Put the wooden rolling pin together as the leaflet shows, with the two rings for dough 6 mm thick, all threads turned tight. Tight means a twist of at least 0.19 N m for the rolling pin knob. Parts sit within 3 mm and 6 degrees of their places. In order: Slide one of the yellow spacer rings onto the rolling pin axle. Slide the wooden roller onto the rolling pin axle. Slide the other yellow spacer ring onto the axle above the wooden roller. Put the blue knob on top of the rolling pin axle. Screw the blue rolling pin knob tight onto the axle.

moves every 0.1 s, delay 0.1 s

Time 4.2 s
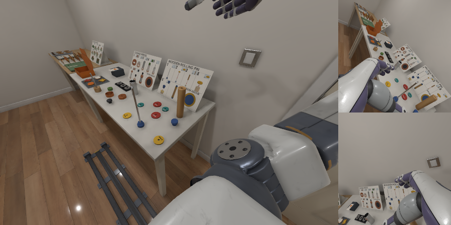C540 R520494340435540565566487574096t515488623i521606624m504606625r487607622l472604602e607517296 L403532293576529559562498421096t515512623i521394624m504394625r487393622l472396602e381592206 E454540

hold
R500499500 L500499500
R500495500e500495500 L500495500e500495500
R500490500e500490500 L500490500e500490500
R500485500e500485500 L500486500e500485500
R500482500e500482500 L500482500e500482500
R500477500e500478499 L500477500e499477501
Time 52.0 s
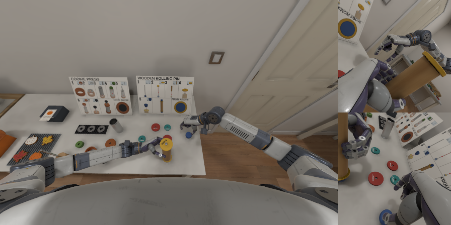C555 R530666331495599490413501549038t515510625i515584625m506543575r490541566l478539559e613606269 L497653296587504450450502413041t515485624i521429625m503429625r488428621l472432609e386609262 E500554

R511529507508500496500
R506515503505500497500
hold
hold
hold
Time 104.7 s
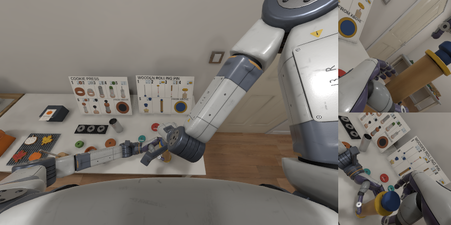C555 R496618296501600499455502589046t515505624i515588625m507544574r490541564l479539558e556517314 L497654296587504450450502413079t515500624i521407625m504407625r488406622l472406607e387609262 E500554

R500500500l500500501e508511504
R500498500r500499501e509510504
R500491500e514508503
R501484502500499501500e524507501 L498500501
R504479509499497502500e539501496 L490500505
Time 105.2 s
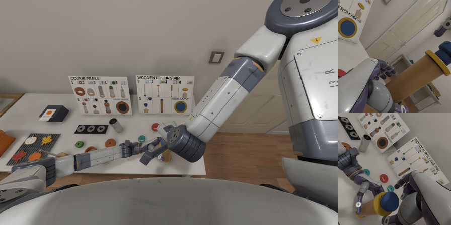C555 R496615296501600499455502589046t515505624i515588625m507544574r490540566l478539559e563521316 L497653296587504450450502413079t515500624i521407625m504407625r488406622l473406608e387609262 E500554

R511476520498495504500 L483500510
R523474532495493508500 L480500512
R533474540493492511500 L478498514501500502500
R545477542492493515500 L470491518505500510500
R553482537491496517500e592515435 L462482522510500519500
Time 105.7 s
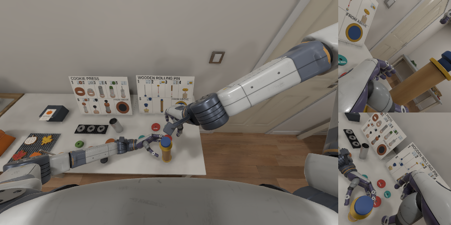C555 R508603311488599489445502583045t515505624i515588625m507544574r490540566l478539559e602519300 L486652302586509450450501414079t515500624i521407625m504407625r488406622l473406608e382603263 E500554

R560492528490503519500e584533430 L454472526514499527500
R562502519490509519500e574553427 L453468526516499529500
R564513509491516519500e563569420 L461472522514499525500
R561520503493520517500e545568420 L475482515510500518500
R550521499495519513500e527547433 L488491508505500510500
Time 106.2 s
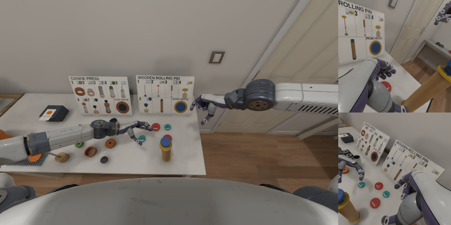C555 R537604319454586480461500592045t515505624i515588625m507544574r490540566l478539559e637544263 L466641314573554459451500413079t515500624i521406625m504407625r488406622l473406608e367575265 E500554

R533516498497514508500e513525456
R514508499499508504500
hold
hold
L500500501
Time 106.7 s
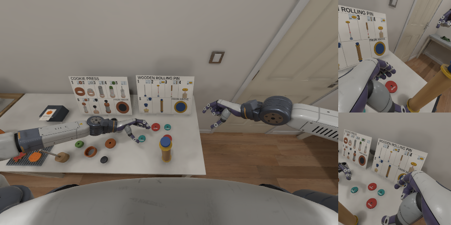C555 R545608319445582485473499596045t515505624i515588625m507544574r490540566l478539559e641551251 L465641315571557460451500413079t515500624i521406625m504407625r488406622l473406608e367573265 E500554

hold
hold
R500500500
hold
hold
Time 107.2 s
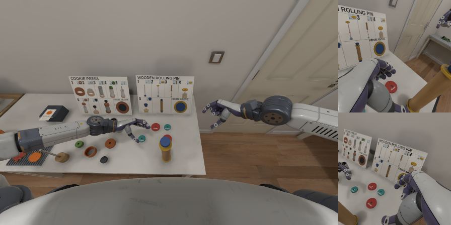C555 R545609319445582485473499596045t515505624i515588625m507544574r490540566l478539559e640551251 L465641315571557460451500413079t515500624i521407625m504407625r488406622l473406608e367573265 E500554

hold
hold
hold
hold
R500500500
hold
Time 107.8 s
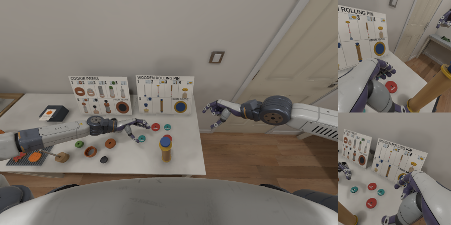C555 R545609319445582485473499596045t515505624i515588625m507544574r490540566l478539559e640551251 L465641315571557459451500413079t515500624i521406625m504407625r488406622l473406608e367573265 E500554

hold
hold
hold
hold
hold
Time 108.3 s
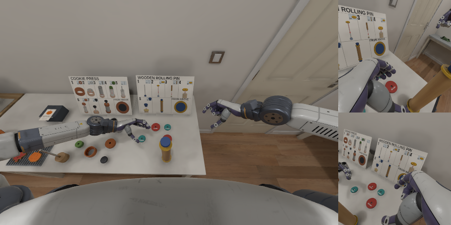C555 R545609319445582485473500596045t515505624i515588625m507544574r490540566l478539559e640551251 L465641315571557459451500413079t515500624i521406625m504407625r488406622l473406608e367573265 E500554

done
